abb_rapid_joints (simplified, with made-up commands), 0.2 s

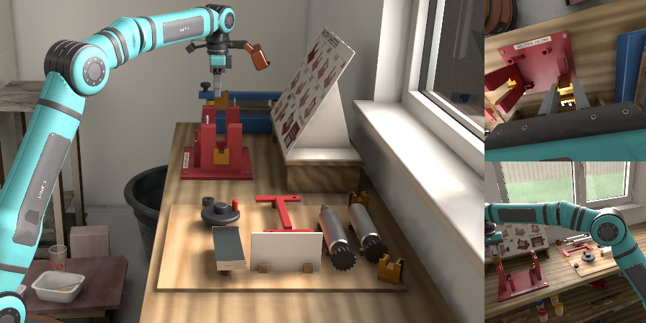R joints -76 27 62 0 91 52, 273 832 984, 0 0 -100, -40 92 0, 27. Base. Camera 994 -902 1459, -32 88 -35, 94 35 2
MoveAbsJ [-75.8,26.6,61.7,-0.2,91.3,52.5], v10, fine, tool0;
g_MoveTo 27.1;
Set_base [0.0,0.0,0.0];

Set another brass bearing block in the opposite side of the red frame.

MoveAbsJ [-75.8,26.4,63.3,-0.2,89.8,52.5], v50, fine, tool0;
g_MoveTo 0.2;
Set_base [0.0,-0.1,0.0];
